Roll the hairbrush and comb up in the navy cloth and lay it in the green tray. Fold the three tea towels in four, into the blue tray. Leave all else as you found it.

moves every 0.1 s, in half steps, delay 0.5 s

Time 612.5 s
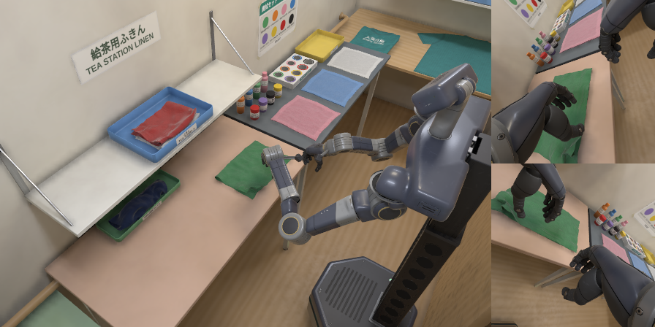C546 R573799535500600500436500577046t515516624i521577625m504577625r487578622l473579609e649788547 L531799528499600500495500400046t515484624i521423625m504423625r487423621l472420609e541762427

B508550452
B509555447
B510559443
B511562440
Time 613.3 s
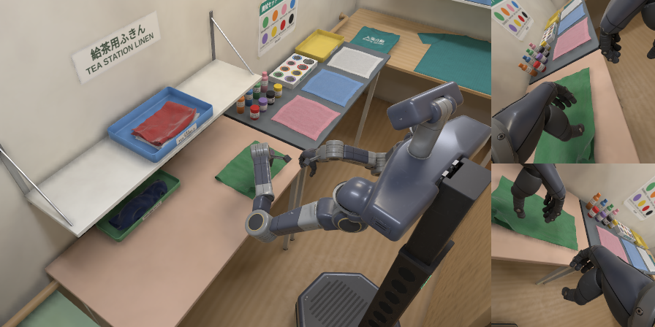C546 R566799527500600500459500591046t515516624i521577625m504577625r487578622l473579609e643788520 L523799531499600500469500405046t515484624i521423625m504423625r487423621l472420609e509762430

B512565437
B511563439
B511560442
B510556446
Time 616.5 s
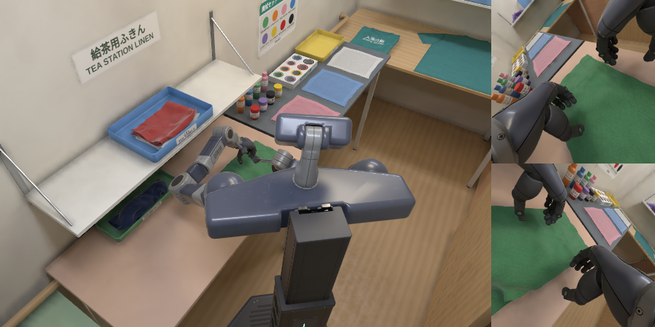C546 R533809532500600500511500599046t515516624i521577625m504577625r487578622l473579609e599785477 L500809556500600500424500435046t515484624i521423625m504423625r487423621l472420609e446762471

R491516505 L492514503
R497510501 L497510501
R501506498 L500506500
R501502498
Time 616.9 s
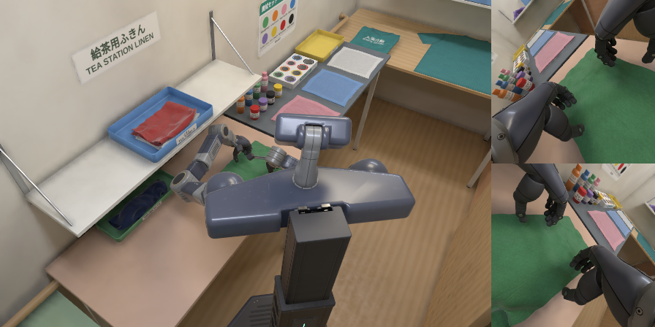C546 R528810537500600500511500599046t515516624i521577625m504577625r487578622l473579609e595782481 L496810560500600500424500435046t515484624i521423625m504423625r487423621l472420609e448761473

hold
hold
hold
hold
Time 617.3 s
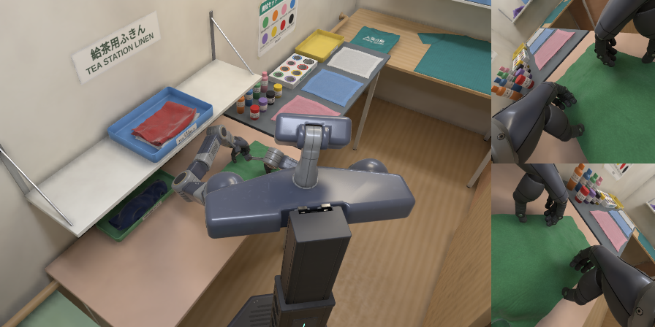C546 R527813538500600500511500599046t515516624i521577625m504577625r487578622l473579609e595782481 L495813561500600500424500435046t515484624i521423625m504423625r487423621l472420609e449762473

R503498497 L502498496
R503496497
L502498496
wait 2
R498500499
R497502503 L503500499
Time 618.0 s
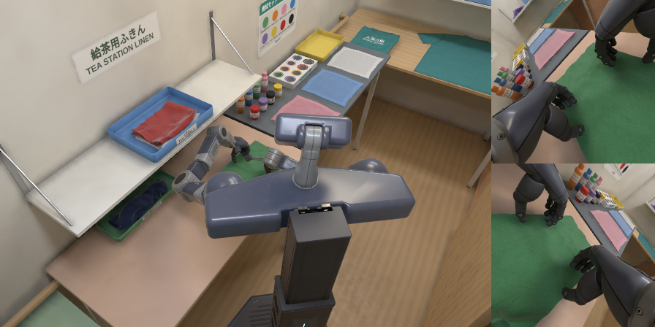C546 R527813538500600500511500599046t515516624i521577625m504577625r487578622l473579609e595782481 L495813561500600500424500435046t515484624i521423625m504423625r487423621l472420609e448762473

R496502505500498500500 L503502499
R497502503 L503502499
hold
R501500498502500501500
hold
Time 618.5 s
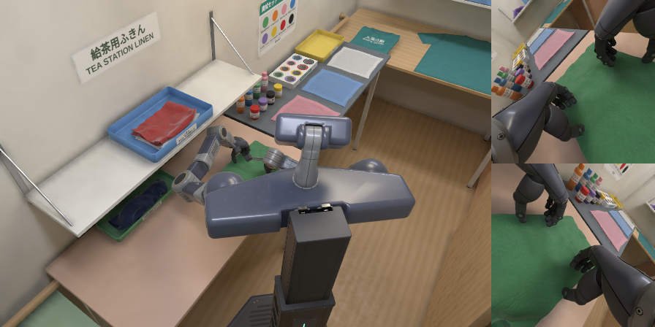C546 R527813538500600500511500599046t515516624i521577625m504577625r487578622l473579609e595781481 L495813561500600500424500435046t515484624i521423625m504423625r487423621l472420609e448762473

hold
hold
R501502498 L501500498
R501504498 L501502498
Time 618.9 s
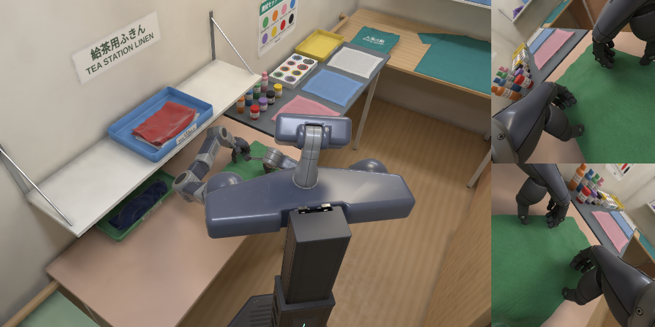C546 R526814539500600500510500599046t515516624i521577625m504577625r487578622l473579609e594781482 L495814561500600500424500435046t515484624i521423625m504423625r487423621l472420609e449762473

R501506498 L501502498
R503506499 L501502498
R503504499 L502502496
R501504498 L502502496
R501506498 L501502498
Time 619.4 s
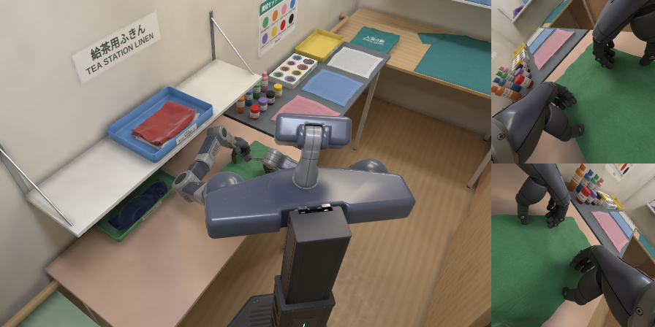C546 R526814539500600500510500599046t515516624i521577625m504577625r487578622l473579609e594782481 L495814561500600500424500435046t515484624i521423625m504423625r487423621l472420609e449762473

R501506498
L503502499
hold
L501500498
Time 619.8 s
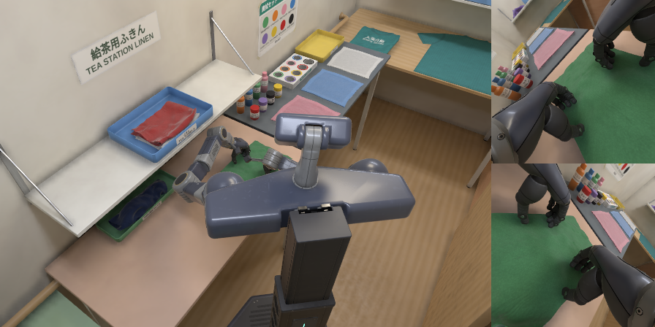C546 R526816539500600500510500599046t515516624i521577625m504577625r487578622l473579609e594782481 L495815561500600500424500435046t515484624i521423625m504423625r487423621l472420609e449763473

Rm499500500
hold
hold
Rt501505500i500495500m500495500r500495500l500494500 Lt500494500i500505500m500505500r500505500l500506500
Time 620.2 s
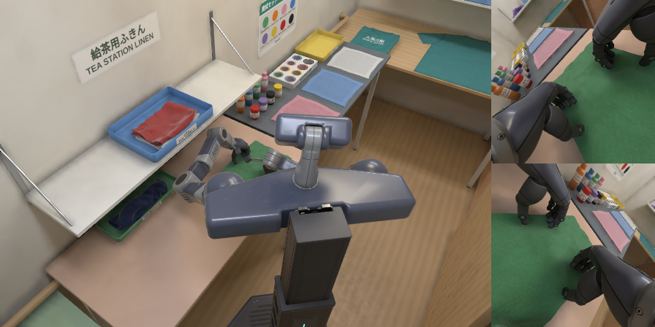C546 R526816539500600500510500599046t514516624i521577625m504577625r487578622l473579609e594782481 L495815561500600500424500435046t515484624i521423625m504423625r487423621l472420609e449763473

L501502498
Ri500495500m500495500r500495500l500494500 Li500505500m500505500l500506500
Rt500504500i500495500m500495500r500495500l500495500 Lt500496500i500505500m500505500r500504500l500506500
R503506499t500504500i500495500m500495500r500495500l500494500 L501504498t500496500i500505500m500505500r500504500l500506500
Rt500504500i500494500m500495500r500495500l500495500 Lt500496500i500505500m500505500r500504500l501505500
Rt500505500i500494500m500495500r500495500l500495500 Lt500495500i500506500m500505500r500504500l501505500
Rt500505500i500494500m500495500r500495500l500496500 Lt500495500i500506500m500505500r500504500l500505500
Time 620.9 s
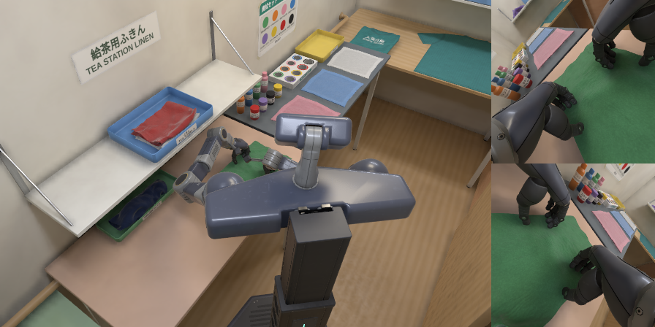C546 R526816539500600500510500600040t515518624i521573625m504573625r487573622l473574609e594782481 L495815561500600500424500435037t515479624i521427625m504427625r487427621l472426609e449763473

Rt500505500i500493499m500495500r500495500l500496500 Lt500495500i500506500m500505500r500504500l500505500
Rt500506500i500492499m500495500r500495500l500496500 Lt500495500i500506500m500505500r500504500l500505500
Rt501506500i500492499m500495500r500495500l500496500 L498506499t500495500i500507500m500505500r500504500l500505500
R503506499t500506500i500495500m500495500r500495500l500496500 Lt500495500i500507500m500505500r500504500l500505500
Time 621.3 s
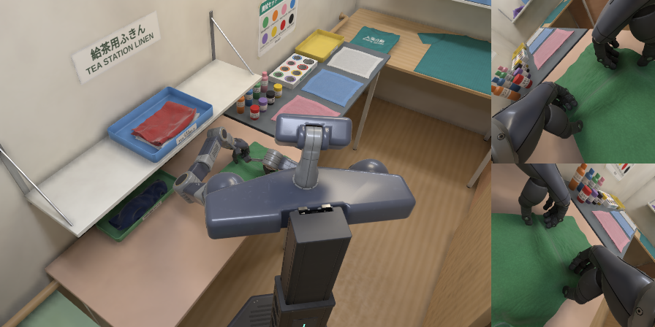C546 R526816539500600500510500600033t515520624i521568626m504567625r487567622l473568609e594782481 L495815561500600500424500435028t515475625i521432626m504433625r487431621l472432609e449763473

Rt500507500i500496500m500495500r500495500l500496500 L498504499t500494500i499507500m500505500r500504500l500505500
Rt500507500i500495500m500494500r500495500l500496500 Lt500494500i499508499m500505500r500504500l500505500
Rt500508500i500495500m500494500r500495500l500496500 Lt500494500i500508499m500505500r500504500l500505500
R501506498t500508500i500495500m500494500r500495500l500496500 Lt500493499i500508498m500505500r500505500l500505500
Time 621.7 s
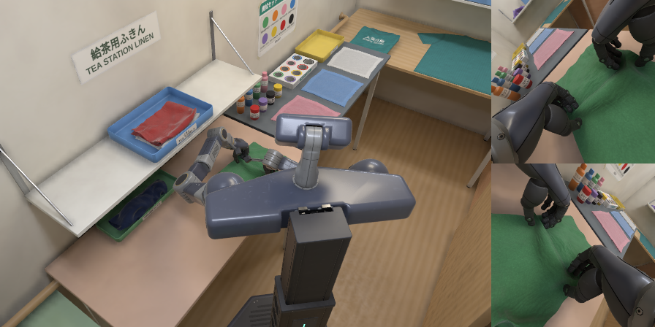C546 R526815539500600500510500600020t515524625i521559625m504560625r487560622l472562609e594782481 L496815561500600500424501435014t515469625i522439626m504440625r487437621l472440609e450763473

Rt500509499i500494499m500493499r500494500l500495500 Lt500491499i500503499m500506500r500505500l500505500
R503506499t500509499i500494499m501493499r500495500l500495500 Lt500496499m500506500r500505500
Rt500509499l501495500 L499504497t500490497i499507498m500503499r500508500
Rt500509498 Lt501478493i498513496m500505497
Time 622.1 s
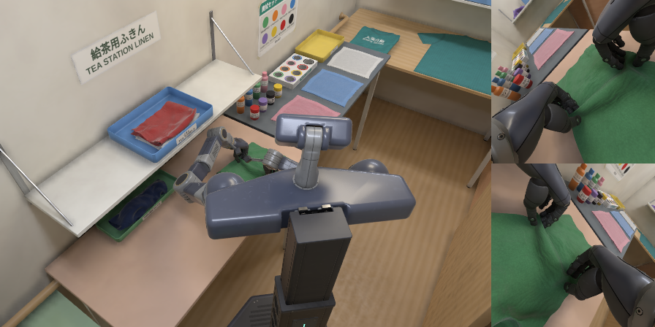C546 R526815539500600500510500600011t515529625i521555626m504555626r487555622l472557609e594782481 L495815561500600500424500435005t515465625i521445626m504445626r487442621l472445609e450763473

Rt501521493i498490496m500493497 Lt503468487i498518493m501507495
Rt503531487i497484493m501490495 Lt504465485i498520492m501509495
Rt504534485i498483492m501489494
hold
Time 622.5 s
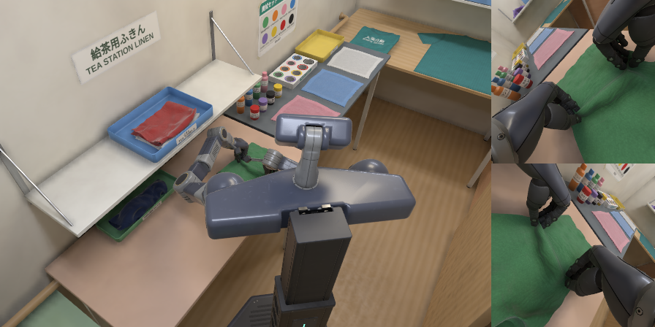C546 R526815539500600501510499600001t515534626i522550625m504550627r487548622l472550609e594782481 L495815561500600500424500435002t515465626i522446627m504449627r487449622l472451609e450763473

hold
Rt504533485
R503508497
hold
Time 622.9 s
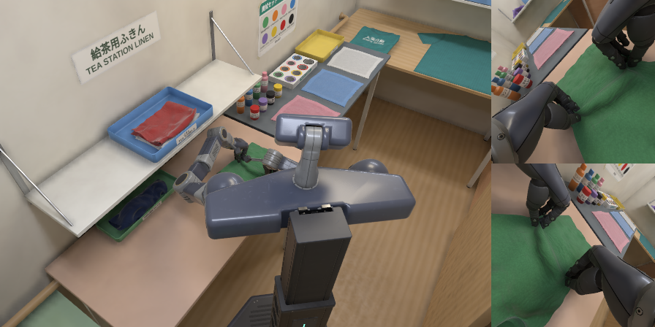C546 R526815539500600501510499599000t516535626i523549625m505549627r487547622l473549609e594782481 L495815561500600500424500435000t515463626i522447626m505448626r487453621l472451609e449763473

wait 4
Ri499480491
hold
hold
hold
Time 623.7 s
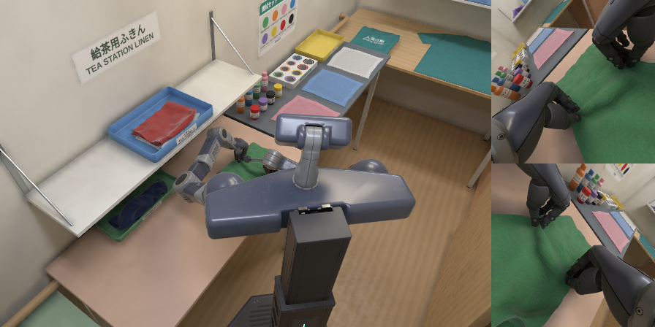C546 R526815539500600501510499599000t516539625i521553626m502549626r487547622l473549609e594782481 L495815561500600500424500435000t515463626i522448626m505448626r487453621l472451609e449763473

hold
hold
hold
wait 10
R504502495501500503500 L502498496503498503500
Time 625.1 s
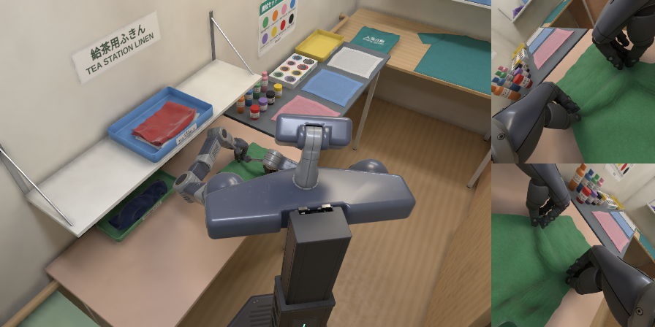C546 R526815539500600501510499599000t516539624i522553626m502549626r487547622l473549609e594782481 L495815561500600500424500435000t515463626i522448626m504448626r487453621l472451609e449763473

R507494494506500507500 L505490493506498507500
R508484492511500511500 L508482490511498511500
R509474489512500513500 L512474486514498512500
R512472487511498511500 L511470483513498510500i497519492
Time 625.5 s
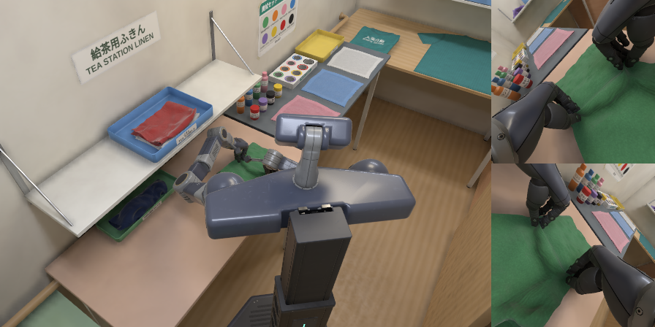C546 R526815539500600501510499600000t516540624i522553626m502549626r487547622l473549609e594782481 L495815561500600500424500435000t515463626i522448626m504448626r487453621l472451609e449763473

R513472490512498507500 L511472485510496506500
R510474491510498506500 L511474485507496503500t503466484
R510476491508496506500 L511476483507496503500m500511494
R513476490507496503500 L509476482507496503500
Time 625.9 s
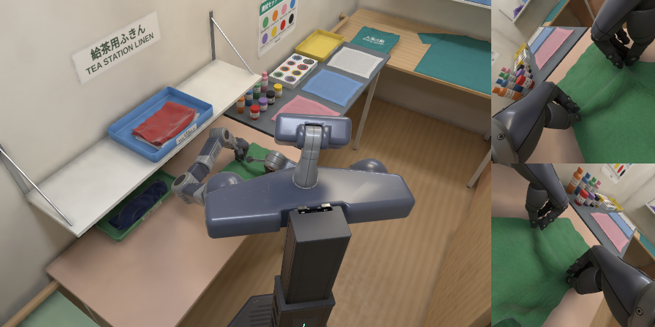C546 R527813538494600506510495599000t516540624i522553626m502549626r487547622l473549609e598785476 L496813560494600506425499433000t515463626i522448626m504448626r487453621l472451609e446764470

R514476486507496503500 L509476482507496503500
R514478486507496503500 L509478482507496503500
R511480489507498503500e513504488 L509482484506498502500
R508486490506498502500 L505486487504498502500
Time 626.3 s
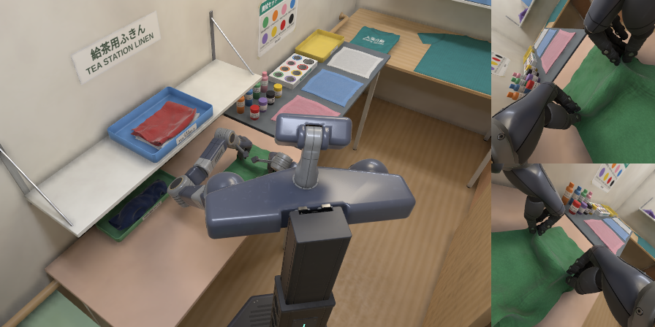C546 R529807537487598514509487599000t516540624i522553626m502549626r487547622l473549609e601787472 L498807557489599513427501431000t516463626i523448626m504447627r487453621l472451609e444764468

R507492494 L504490491504498502500
R503496497502500501500
hold
hold
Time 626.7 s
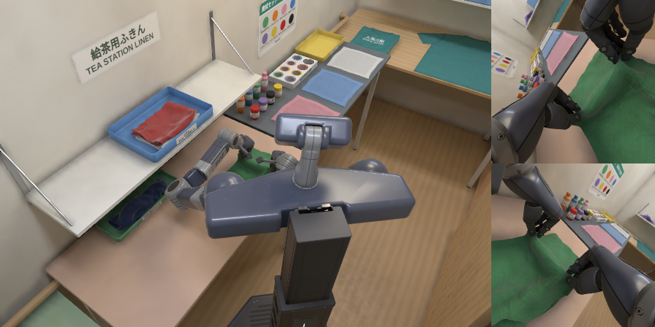C546 R532802534484597520506481598000t516540624i522552626m502549626r487547622l473549609e604789468 L500801554487597519429504429000t516463626i523449626m503448626r487453621l472451609e442765465

L501498498
hold
hold
R501504498499502497500 L501502498499502497500
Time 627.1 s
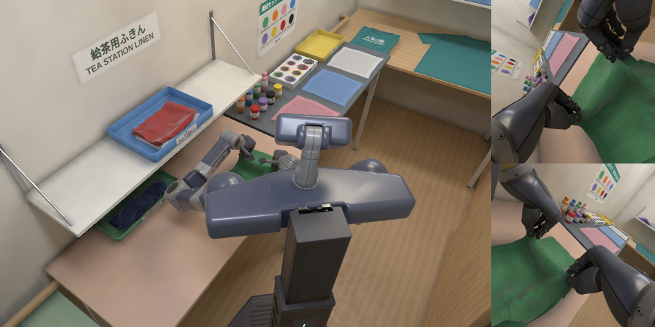C546 R532801534484596521506480598000t516540624i522552626m502549626r487547622l473549609e605789467 L501800553486597520430505429000t516463626i523449626m503448626r487453621l472451609e442765465

R500512500495504496500 L500506500495504496500e498492506
R499518502490506494500 L499510502492508494500
R497522501488508493500 L499512502488512493500
R498524499487510490500 L500516500488512493500
R500524500487510490500 L500516500488510493500
R497524501489508491500 L499516502488510493500
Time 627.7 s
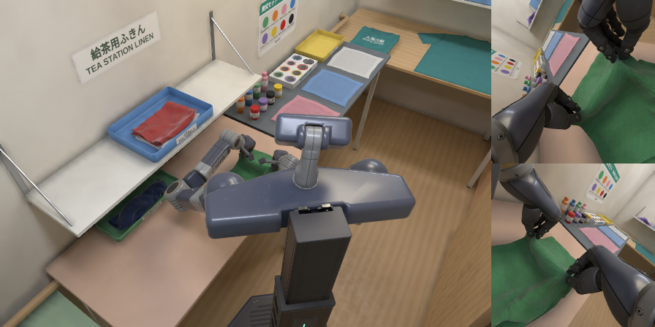C546 R532801534485597520507480598000t516540624i522552626m502549626r487547622l473549609e604789468 L501801553487597519429505429000t516463626i523449626m503448626r487453621l472451609e442765465

R497524501488508493500 L499514502488510493500
R498522499488506493500 L499514502490510494500
R501518498492506494500 L501512503493508497500
R501514498495504496500 L502508501494506498500
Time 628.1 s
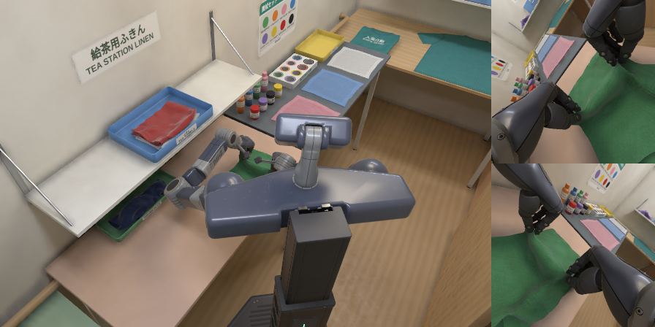C546 R532807534492599512512489599000t516540624i522553626m502549626r487547622l473549609e600787473 L501804553493599512424502435000t516463626i523449626m503448626r487453621l472451609e443764467

R501510498495504496500t502528487 L501506498497504497500
R499508497
L501500498498500499500
R501504498
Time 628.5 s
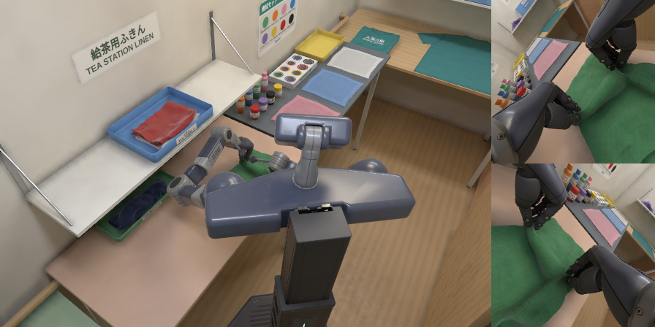C546 R532812534499600503518498598000t516540624i522553626m502549627r487547622l473549609e597785476 L500808554499600503419501441000t516463626i523448626m503448626r487453621l472451609e445763470

hold
hold
hold
R501500498 L501500498
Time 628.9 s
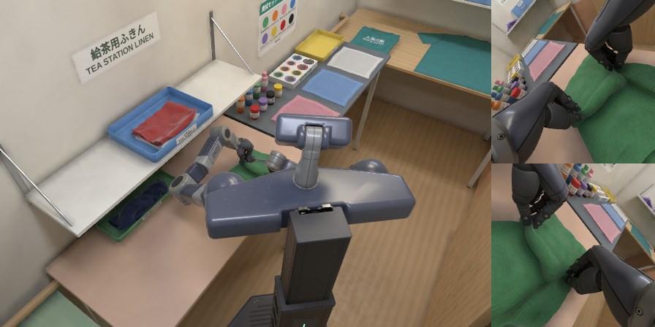C546 R531814534500600500520500598000t516540624i522553626m502549627r487547622l473549609e596785477 L501809554500600501418501443000t516463626i523448626m503448626r487453621l472451609e446763471

R501502498
hold
R501502498
hold
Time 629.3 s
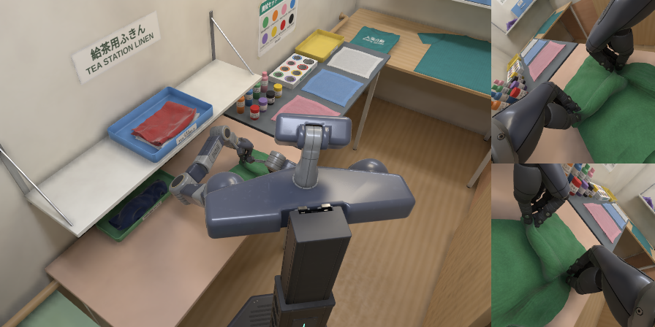C546 R531814534500600500519499598000t516540624i522553626m502549627r487547622l473549609e596785477 L501809554500600500418501443000t516463626i523448626m503448626r487453621l472451609e446763471

R501502498
hold
hold
hold
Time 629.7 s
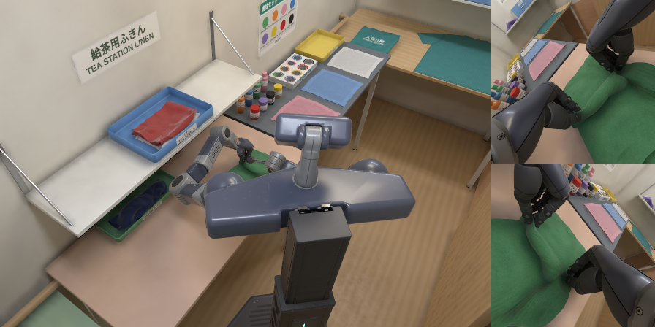C546 R531814534500600500519499598000t516540624i522553626m502549627r487547622l473549609e596785477 L501809554500600500418501443000t516463626i523448626m503448626r487453621l472451609e446763471

Rt502523490i498484494m502494496r500503501l498503501
Rt500502497i499503499m500511500r499515502l498513503
Rt499477501i499526501m500531501r499531501l498530502
Rt498468501i500533500m500533500r500532500l500528500
R503500499t499470500i499526498m502523498r501519498l502523498
Rt500485499m502513497r501510498l501512498
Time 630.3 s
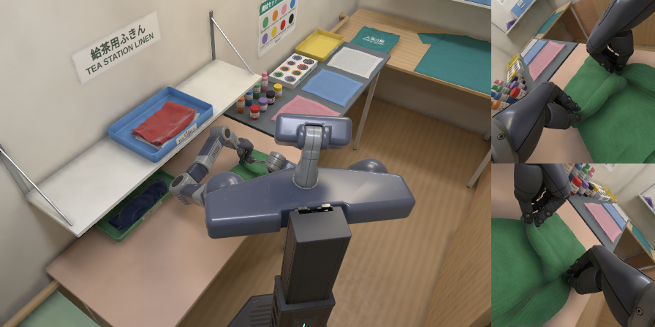C546 R531815534500600500519500598000t517540624i522553627m503550626r487549622l472551610e596785477 L501809554500600500418501443000t516463626i523448626m503448626r487453621l472451609e446763471

Rt500496500m501504499l502506498
Ri500501500m500501500l501504499
R501500498l500504499
R501502498
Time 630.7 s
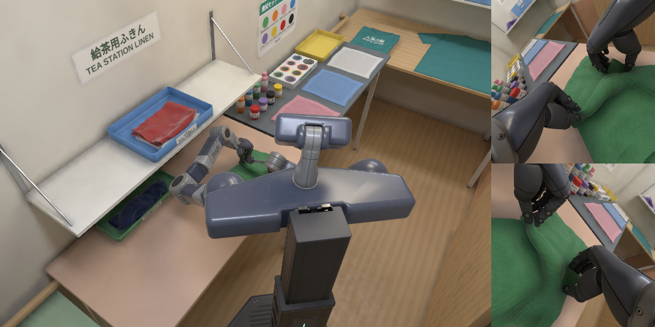C546 R531815534501600500519500598055t515512625i522583627m503582626r487581623l471582611e596785477 L501809554500600500418501443000t516463626i523449626m503448626r487453621l472451609e446763471

R501504498l499502499
Rt500502499i500498500m500499500r500495500l500495500
R502504496t500506499i500495500m500498500l500494500
Rt500509499i500494500m500497500r500495500l500496499
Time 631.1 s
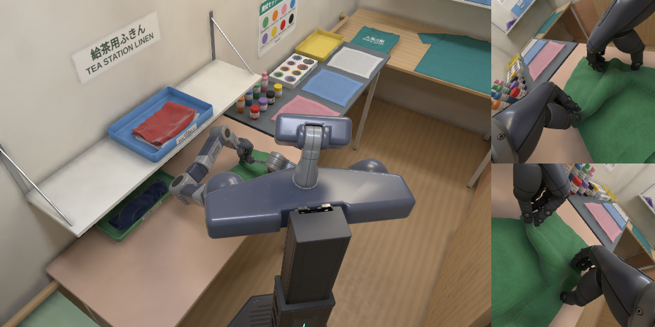C546 R532815534500600500519500598063t515508625i521586625m504586625r487585622l473588610e596785477 L501809554500600500418501443000t516463626i523449626m503448626r487453621l472451609e446763471

Rt500507500i500495500m500496500r500496500l500497498
Rm500496500r500496500l500497499
Rt500502500i500498500m500496500r500496500l500496500
Rt500501500i500498500r500496500
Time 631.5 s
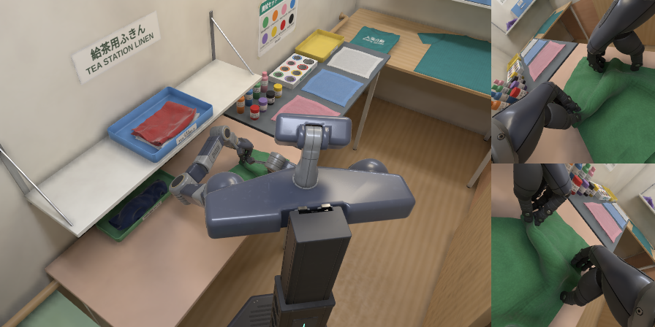C546 R531816534500600500519500598060t515510624i521584625m504585625r487582622l473583611e596785476 L501809554500600500418501443000t516463626i523449626m503448626r487453621l472451609e446763471

Rl500497500
Rm500498500r500498500
R501504498r500498500l500498500
hold
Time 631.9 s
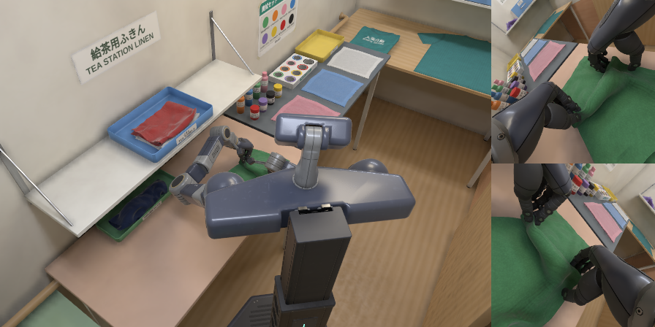C546 R531816534500600500519500598049t515515624i521579625m504581625r487576622l473578609e596785476 L501809554500600500418501443000t516463626i523449626m503448626r487453621l472451609e446763471

hold
Rt500499500i500501500m500501500r500502500l500502500
Rt500491501i500509501m500508501r500512501l499511500
Rt500483501i500517501m500516501r500520500l499520497
Rt500482500i500518500m500517500r500520500l500520496
Rt501485499i500512499m500515499r500514499
Rt501489498m500512499
Rm501509500
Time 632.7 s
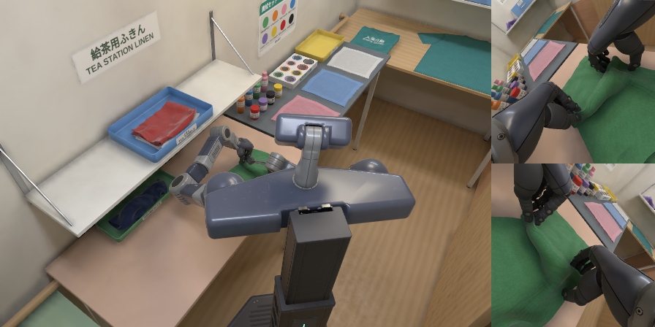C546 R531816534500600500519500598049t515515624i521578625m504580625r487574622l473576609e596785476 L501809554500600500418501443000t516463626i523449626m503448626r487453621l472451609e446763471

Rt501495499
Rr500501500
hold
Rt500502500m500502500r500498500
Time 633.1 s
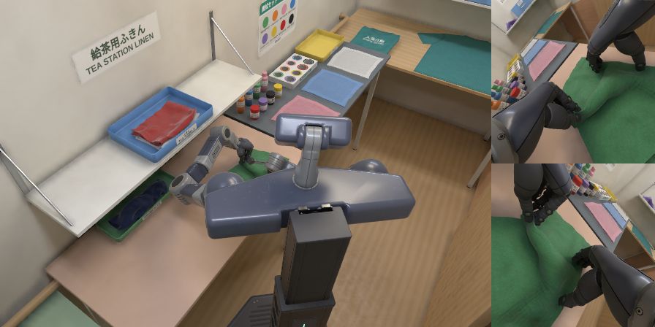C546 R531816534501600501519499598088t515495624i521598626m504599625r487597622l472599605e596785476 L501809554500600500418501443000t516463626i523449626m503448626r487453621l472451609e446763471

Rt500509502i500497501m500498501r500496500l500497502
R503504499t500513502i500495501m500496500
Rt500513502i500495501
R501504498
Rt500506501i500498500m500498501r500498500l499500500
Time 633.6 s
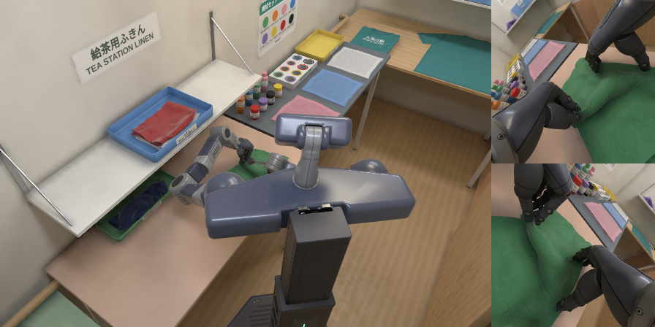C546 R531816534501600501519499598093t515492624i521599626m504602625r487597622l472599605e596785476 L501809554500600500418501443000t516463626i523449626m503448626r487453621l472451609e446763471

Rt500502500i500499499
R503504499t500500499i500501499
Rt500499500l500501500
R501502498i500501500m500499500r500498500
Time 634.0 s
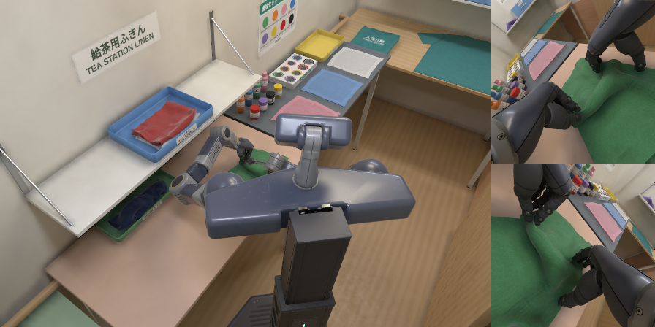C546 R531816534500600500519500598080t515501625i521594626m504598625r487595622l472594607e596785476 L501809554500600500418501443000t516463626i523449626m503448626r487453621l472451609e446763471

Rl501500500
R501504498
Rt500499499
hold
hold
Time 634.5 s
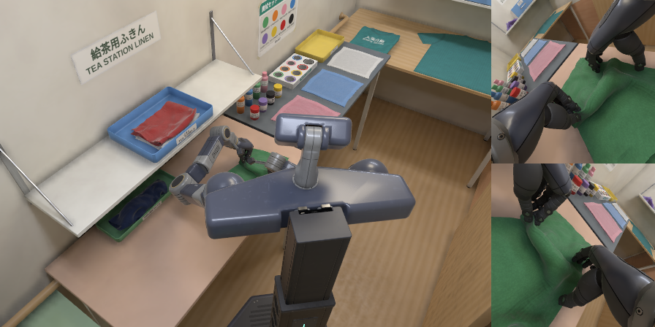C546 R531816534500600501519499598080t515500625i521594626m504597626r487593622l472593608e596785476 L501809554500600500418501443000t516463626i523449626m503448626r487453621l472451609e446763471

hold
Rr500499500l500499500
R502500496t500506501i500497500m500498500
R502496496t501514501i500493501m500495500 L501498498503500497500
R501490498499502502500t501523500i500488501m500493500 L499498497509500495500
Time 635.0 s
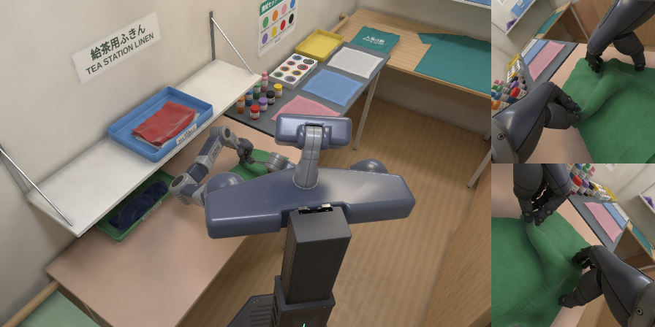C546 R531816534501600501519499598081t515500624i521594626m504597625r487591622l473592608e596785476 L501809554500600500418501443000t516463626i523449626m503448626r487453621l472451609e446763471

R498482499499506502500t501520499i500490500m500493500r500498500l500499501 L500498496511500494500
R499480497500506500500t500488499i500505499m499500500r500502500l499503499 L500500496512500492500
R496484498500506500500m500502500r500503500 L500500496515500491500
R498490499500508500500l500502499 L500498496512500492500
Rm500501500
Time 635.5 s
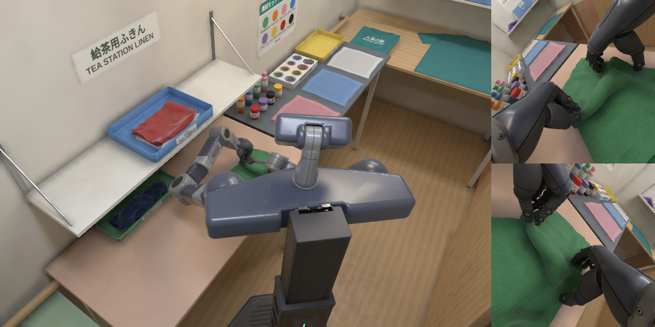C546 R532815534500600500520500598062t515513625i521587627m504592625r487590622l473592608e596785476 L501809554502600503418504443000t516463626i523449626m503448626r487453621l472451609e446764469

R501498498
hold
hold
R498496499500504500500 L501498498503500497500
